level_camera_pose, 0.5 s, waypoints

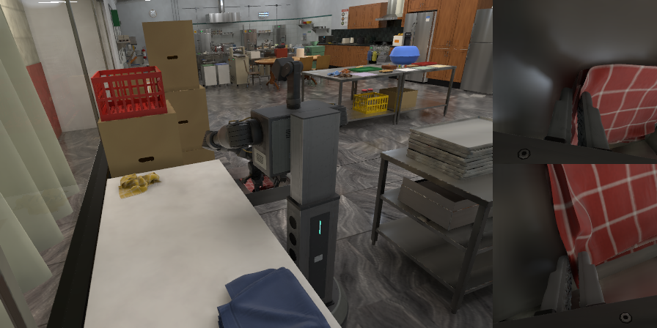R 135 904 1732, -23 92 31, -31 -37 87, 9. L 14 904 1689, 0 92 40, -32 -38 87, 8. Base. Camera 1604, -2 40 92, 100 5 0
R534726683477592531469463587009 L504726672500592540468462587008 B500500500

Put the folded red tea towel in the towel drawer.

R534726683477592531469463587024 L504726672500592540468462587027
